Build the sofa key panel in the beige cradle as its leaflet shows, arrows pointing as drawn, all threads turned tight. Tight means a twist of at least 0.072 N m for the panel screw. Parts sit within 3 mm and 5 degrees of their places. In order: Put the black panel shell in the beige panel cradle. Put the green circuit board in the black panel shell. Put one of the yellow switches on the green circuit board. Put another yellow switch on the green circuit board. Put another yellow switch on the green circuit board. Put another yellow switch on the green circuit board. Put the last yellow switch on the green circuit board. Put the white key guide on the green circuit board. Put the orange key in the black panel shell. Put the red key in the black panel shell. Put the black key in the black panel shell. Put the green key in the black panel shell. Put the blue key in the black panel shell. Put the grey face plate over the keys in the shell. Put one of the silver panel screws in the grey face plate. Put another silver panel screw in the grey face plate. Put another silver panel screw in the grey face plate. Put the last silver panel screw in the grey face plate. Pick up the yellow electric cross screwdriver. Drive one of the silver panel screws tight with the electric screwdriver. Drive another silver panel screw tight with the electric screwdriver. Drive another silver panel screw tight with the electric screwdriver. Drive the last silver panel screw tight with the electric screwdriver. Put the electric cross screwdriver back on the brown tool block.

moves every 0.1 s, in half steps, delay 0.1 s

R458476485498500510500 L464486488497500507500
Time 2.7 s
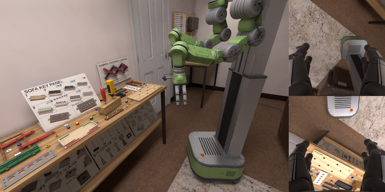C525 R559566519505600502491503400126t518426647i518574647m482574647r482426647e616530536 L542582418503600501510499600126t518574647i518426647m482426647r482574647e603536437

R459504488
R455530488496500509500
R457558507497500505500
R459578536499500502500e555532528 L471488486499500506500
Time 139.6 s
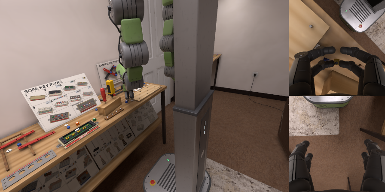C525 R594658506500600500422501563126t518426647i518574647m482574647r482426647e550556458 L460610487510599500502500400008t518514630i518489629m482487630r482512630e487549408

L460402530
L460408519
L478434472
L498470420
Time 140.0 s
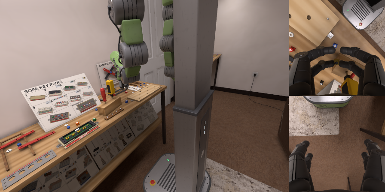C525 R594658506501600499422501563126t518426647i518574647m482574647r482426647e550556458 L451589492510599501502501400008t518514630i518489629m482487630r482512630e483542414

L506514384
L501546370496498500500e496514461
L491564372496484500500e497518463
L476566381496468498500e494518475
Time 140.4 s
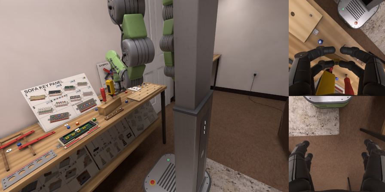C525 R594658505500600500422501563126t518426647i518574647m482574647r482426647e550555458 L449593468510600502507501400008t518514630i518489629m482487630r482512630e489545396

L459560390498456499500
L442554398499452502500
L431550402499452502500
L421544406499450502500
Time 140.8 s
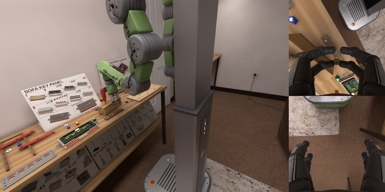C525 R594658506501600500422501563126t518426647i518574647m482574647r482426647e550556458 L437604447510599505539501408008t518514630i518489629m482487630r482512630e495549386

L412538415499452502500
L408532422499454502500
L410526432499458502500
L419520442497462501500
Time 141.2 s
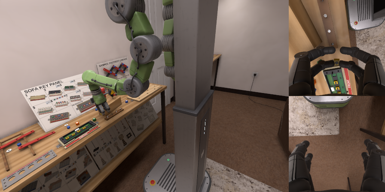C525 R594658506500600500422501563126t518426647i518574647m482574647r482426647e550556458 L421610433508599508565501424008t518514630i518489629m482487630r482512630e493550387

L432516453497472501500
L441512461499480502500
L457510469
L470506475
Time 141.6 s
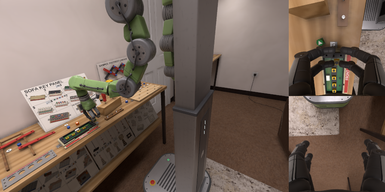C525 R594658506501600500422501563126t518426647i518574647m482574647r482426647e550556458 L405613423507599509578500438008t518514630i518489629m482487630r482512630e482550390

L485506484
hold
hold
hold
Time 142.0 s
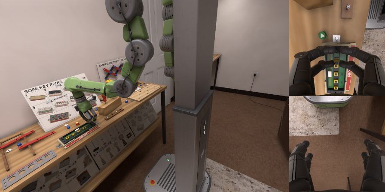C525 R594658506501600500422501563126t518426647i518574647m482574647r482426647e550556458 L403613422506599508578500438008t518514630i518489629m482487630r482512630e480550390

hold
hold
L506502496
hold
hold
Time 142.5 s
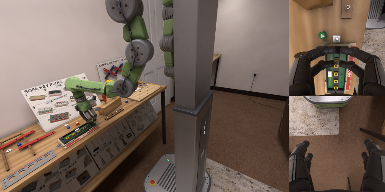C525 R594658506501600500422501563126t518426647i518574647m482574647r482426647e550556458 L403613422506599508578500438008t518514630i518489629m482487630r482512630e481550390

hold
L502518492
L499530488500498500500
L498530490
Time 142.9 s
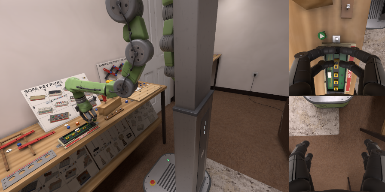C525 R594658506501600500422501563126t518426647i518574647m482574647r482426647e550556458 L403616422506599508579500438008t518514630i518489629m482487630r482512630e480551390

L499524493
L503520493
L504514495
L504512495
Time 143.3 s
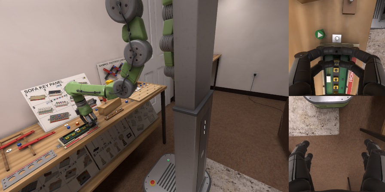C525 R594658506501600500422501563126t518426647i518574647m482574647r482426647e550556458 L402619421506599508579500438008t518514630i518489629m482487630r482512630e480551390

L504512495
hold
hold
Lt500501500i500498500m500501500r500499500
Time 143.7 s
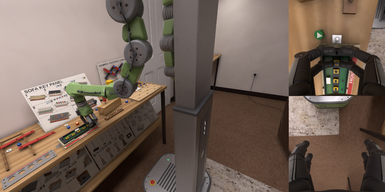C525 R594658506500600500422501563126t518426647i518574647m482574647r482426647e550556458 L402620422506600508579500438008t518514630i518489629m482487629r482513629e480551390

Lt500503501i500496501m500497501r500503501
Lt500504501i500494501m500495501r500505501
Li500495501
hold
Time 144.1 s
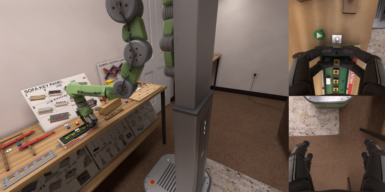C525 R594658506501600500422501563126t518426647i518574647m482574647r482426647e550556458 L402620421506599508579500438015t518516630i518485630m482484630r482516630e480551390

Lt500502501i500497501
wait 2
Li500498501r500501501
L503502495t500497501i500502501m500503500r500498501
Lt500495500i500504500m500505500r500496500
Lt500495500i500505500r500495500
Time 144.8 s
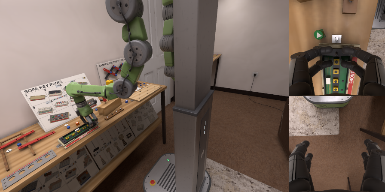C525 R594658506501600500422501563126t518426647i518574647m482574647r482426647e550556458 L402620421506599508579500438017t518516631i518483631m482484630r482517631e480551390

Lt500496500i500505500m500505500r500495500
Lt500500499i500502499m500502499r500498499
Li500502498m500502498r500498498
Lt500501499m500502498r500498498
hold
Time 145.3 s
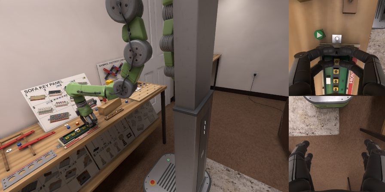C525 R594658506501600500422501563126t518426647i518574647m482574647r482426647e550556458 L402620421506599508579500438008t518513630i518489629m482487630r482513630e480551390

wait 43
L506502496
L508504497
hold
Lt500499500i500501500m500503499r500497499
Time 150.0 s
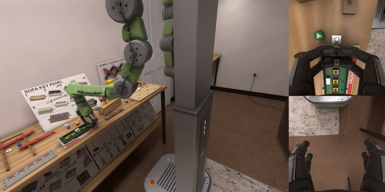C525 R594658506501600500422501563126t518426647i518574647m482574647r482426647e550556458 L402620422506599508579500438007t518513630i518489629m482487630r482513630e480551390

L503506495
hold
Lt500501500i500498501m500501500r500499500
Lt500504501i500495502m500498501r500502501
Lt500505501i500493502m500495501r500505501
hold
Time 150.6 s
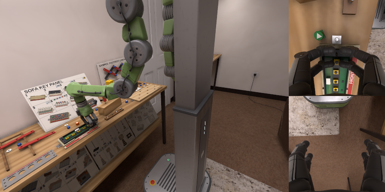C525 R594658506501600500422501563126t518426647i518574647m482574647r482426647e550556458 L402620422506600508579500438011t518514630i518487630m482487630r482513630e480551390

Lt500503501m500496501r500504501
Li500497501
Lt500502501i500497501r500502500
Lt500502501r500502500
Lt500502501
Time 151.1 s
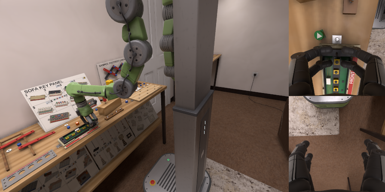C525 R594658506501600500422501563126t518426647i518574647m482574647r482426647e550556458 L402620422506599508579500438019t518518630i518483630m482482631r482518630e480551390

Lt500502501i500498501
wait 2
Lt500495500i500504500m500505499r500496500
hold
Li500505500m500505500r500495500
Lt500497500i500505500m500504500r500495500
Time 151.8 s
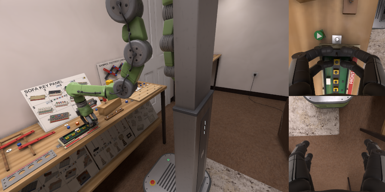C525 R594658506501600500422501563126t518426647i518574647m482574647r482426647e550556458 L402620422506599508579500438011t518513630i518486630m482487630r482515630e480551390

Lt500500501i500501500m500501500r500498500
Lt500501499i500502499m500503498r500498498
L504502495r500498498
L504498495
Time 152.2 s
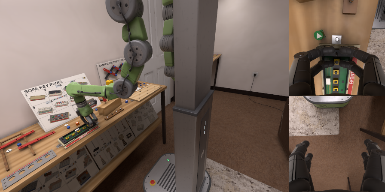C525 R594658506501600500422501563126t518426647i518574647m482574647r482426647e550556458 L402620422506599508579500438008t518513629i518489629m482487630r482513630e480551390

L503494495505500498500m500502499
L503492495511500492500
L503494495513500491500
hold
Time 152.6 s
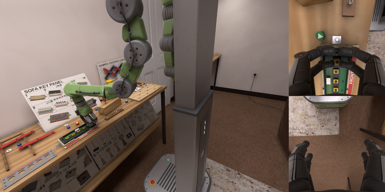C525 R594658506501600500422501563126t518426647i518574647m482574647r482426647e550556458 L402618422510599514579500438008t518514629i518489629m482488630r482513630e478551390

hold
hold
L504502495
hold
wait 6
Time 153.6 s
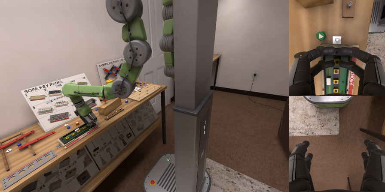C525 R594658506501600500422501563126t518426647i518574647m482574647r482426647e550556458 L402618422511598515579501438008t518514629i518489629m482488630r482513630e478551390

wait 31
L503502495503500493500
L503502495504500486500
L503500495503500484500
L507502494504500482500
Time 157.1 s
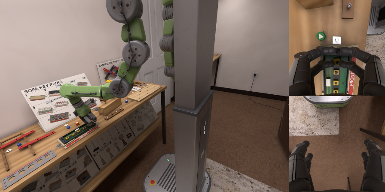C525 R594658506501600500422501563126t518426647i518574647m482574647r482426647e550556458 L402618422518597517579496438008t518514629i518489629m482488630r482513630e474550391

L510502493504500482500
L512504493504502482500
L515506492
hold
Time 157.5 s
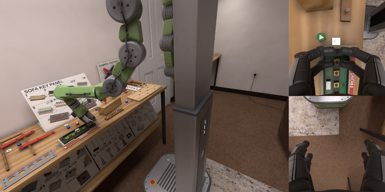C525 R594658506501600500422501563126t518426647i518574647m482574647r482426647e550556458 L402618422528594519578489438008t518514629i518489629m482488630r482513630e468548391

hold
hold
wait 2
L517510492
hold
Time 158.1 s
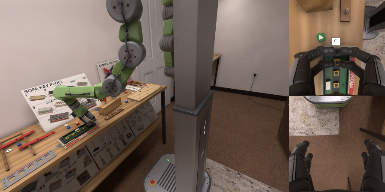C525 R594658506501600500422501563126t518426647i518574647m482574647r482426647e550556458 L402618422528594519577489438008t518514629i518489629m482488630r482513630e468548391

hold
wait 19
L518508491
hold
hold
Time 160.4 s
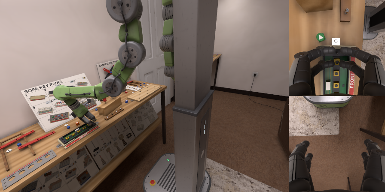C525 R594658506501600500422501563126t518426647i518574647m482574647r482426647e550556458 L403618422528594519577489438008t518514629i518489629m482488630r482513630e468548391

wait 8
L516510494
L516512494
L517514492
L517514492
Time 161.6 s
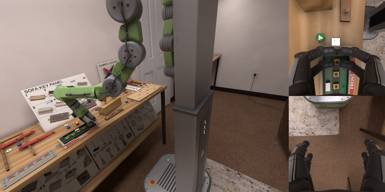C525 R594658506501600500422501563126t518426647i518574647m482574647r482426647e550556458 L402619422528594519577489438008t518514629i518489629m482488630r482513630e468548391

L518514491
hold
L519514491500500496500
Lt500501501i500498500m500499500r500499500
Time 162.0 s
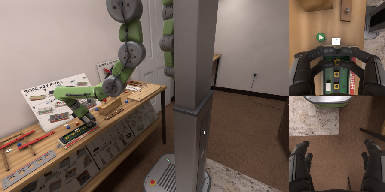C525 R594658506501600500422501563126t518426647i518574647m482574647r482426647e550556458 L402619422528594519578490438008t518514629i518489629m482488629r482514630e468548391

Lt500503501i500496501m500497501r500502500
Lt500504501i500494501m500494501r500504500
Lt500503501i500495501r500504501
Lm500494502
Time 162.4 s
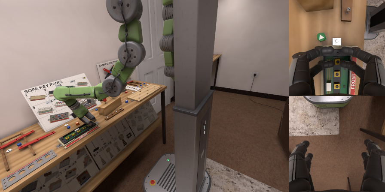C525 R594658506501600500422501563126t518426647i518574647m482574647r482426647e550556458 L402619422528594519578490438017t518517630i518484630m482486629r482516630e467548391

Lm500494502
hold
Lm500495502
Lm500495502
hold
Lm500495503
L520510490
L519508491t500497500i500502500m500500502r500497500
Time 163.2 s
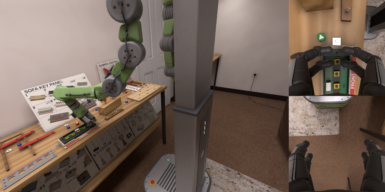C525 R594658506501600500422501563126t518426647i518574647m482574647r482426647e550556458 L402619422528594520578490438019t518517631i518483630m482482630r482517631e467548391

L519508491t500495500i500505500m500505500r500495500
Lt500495500r500495500
Lt500496500i500505500m500506499r500495500
R506502496 Lt500501500i500501500m500502499r500498499
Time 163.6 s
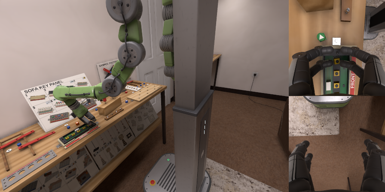C525 R594658506501600500422501563126t518426647i518574647m482574647r482426647e550556458 L402618422528594519578489438011t518513631i518486630m482485631r482514631e467548391

Lt500500499i500503499m500503498r500497498
Lt500501500i500500501m500501500r500499500
Lt500498499i500503499m500503499r500497499
Lt500499501i500501501m500501501r500500501
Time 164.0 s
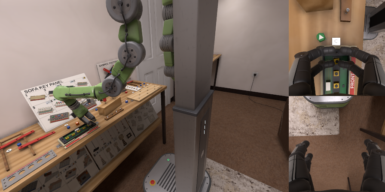C525 R594657505501600500422501563126t518426647i518574647m482574647r482426647e550556458 L402618422529594519578489438008t518513630i518489631m482488630r482510630e467548391

Lt500499500i500502499m500501500r500499500
Lt500499499i500502499m500502499r500498499
L519508491t500499500i500499500m500501500r500500501
L520508490
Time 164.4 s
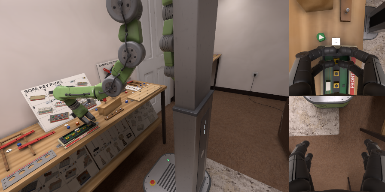C525 R594657505501600500422501563126t518426647i518574647m482574647r482426647e550556458 L402618422529594519578489438004t518511630i518491630m482489630r482510630e467548391

L520510490i500499501m500501501r500501501
L518512491
L517512492r500501500
Lt500503500i500497500m500499500r500504500
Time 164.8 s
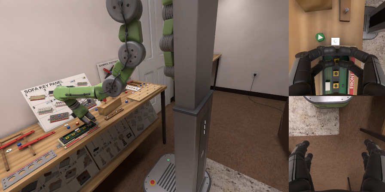C525 R594657505501600500422501563126t518426647i518574647m482574647r482426647e550556458 L402618422529594519577489438005t518511631i518490631m482488631r482511631e467548391

L517510492t500507500i500493500m500494499r500509500
Lm500492499r500508500
L517510492t500504500m500492500r500504500
Lm500496500
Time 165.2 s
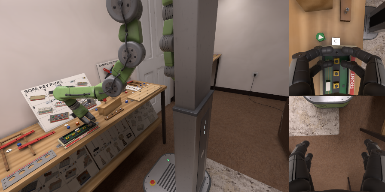C525 R594657505501600500422501563126t518426647i518574647m482574647r482426647e550556458 L402618422529594519578489438018t518517631i518483631m482483630r482518631e467548391

hold
hold
Lm500499501
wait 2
L517494492
L517478492
L514468489498506499500m500501500
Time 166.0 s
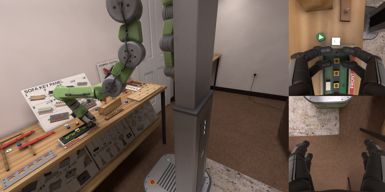C525 R594657505501600500422501563126t518426647i518574647m482574647r482426647e550556458 L402616422528594519578490438019t518518631i518483631m482481631r482518631e467547391

L508464482496512503500
L497460474495526506500
L485456466491538509500
L477456460492546512500
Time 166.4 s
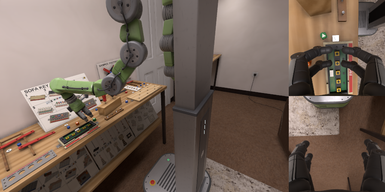C525 R594657505501600500422501563126t518426647i518574647m482574647r482426647e550556458 L398605420525596513569492428019t518518631i518483631m482482631r482518631e465544392

L473456454493550514500
L472458452493550514500
L471458453495548515500
L475464455498544514500
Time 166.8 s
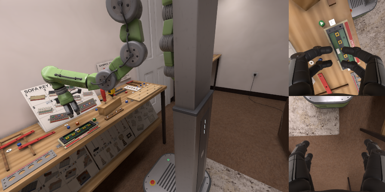C525 R594657505501600500422501563126t518426647i518574647m482574647r482426647e550556458 L385592412513599502540496408019t518518631i518483631m482482631r482518631e460537392

L477470459500540513500
L482478463500532509500
L485482466500524504500
L473474459500512500500
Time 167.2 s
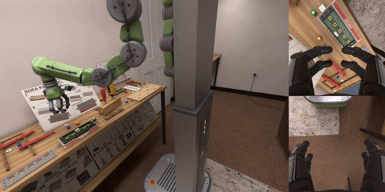C525 R594657505501600500422501563126t518426647i518574647m482574647r482426647e550556458 L377583406503600500517500401019t518518631i518483631m482482631r482518631e458535390

L459460450501504498500
L453452449501500498500
L456454453500500500500e393432507
L465460462e403436510
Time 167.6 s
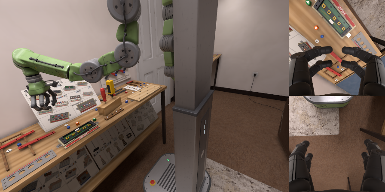C525 R594657505501600500422501563126t518426647i518574647m482574647r482426647e550555458 L362571396501600501511501401019t518518631i518483631m482482631r482518631e444523387

L471458469499500502500e410440513
L481466475498500504500e420448516
L490470480e430454518
Re502502490 L501478487e443462522
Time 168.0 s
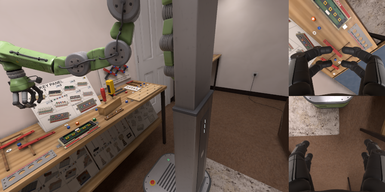C525 R594657505501600500422501563126t518426647i518574647m482574647r482426647e550555459 L354564391501600501511501401019t518518631i518483631m482482631r482518631e438517385

hold
hold
hold
hold
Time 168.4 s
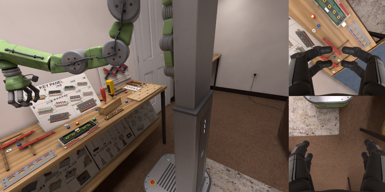C525 R594657505501600500422501563126t518426647i518574647m482574647r482426647e550555458 L352562391500600500511500401019t518518631i518483631m482482631r482518631e436515385

hold
hold
L518492495
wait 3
B501497500
B505489500
B510478501
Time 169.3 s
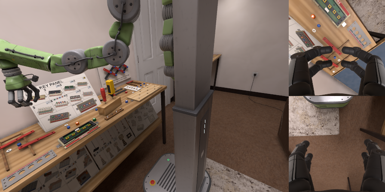C525 R594657506501600500422501563126t518426647i518574647m482574647r482426647e551555460 L352562391500600501511501401019t518518631i518483631m482482631r482518631e436515387

B515467501
B520457501
B524449501
B526444501
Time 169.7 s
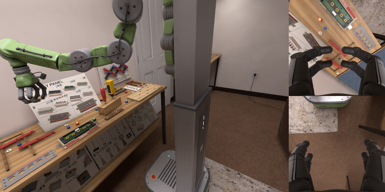C525 R597657519501600500422500563126t518426647i518574647m482574647r482426647e554555473 L356563403501600501511501401019t518518631i518483631m482482631r482518631e440515399

B527441501
B527441502
B526443502
B524448501
